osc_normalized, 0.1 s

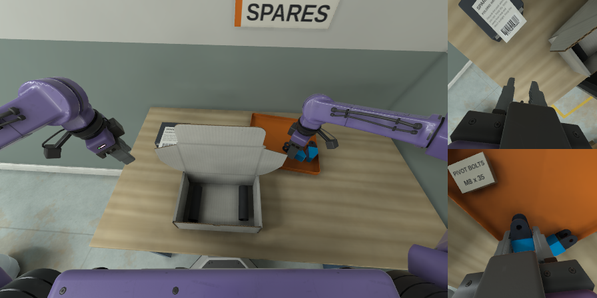R 507 -263 52, 1 0 -100, 78 -63 1, 39. L 406 276 181, 9 -15 -98, -85 -53 0, 30. Base. Head 0 54. Camera 123 0 602, 58 0 -81, 0 -100 0

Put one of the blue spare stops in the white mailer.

[-0.074, 0.020, 0.115, 0.001, 0.004, -0.041, 0.38, 0.000, 0.000, 0.000, 0.000, 0.000, 0.000, 0.35, 0.000, 0.000, 0.000, 0.000, 0.000]
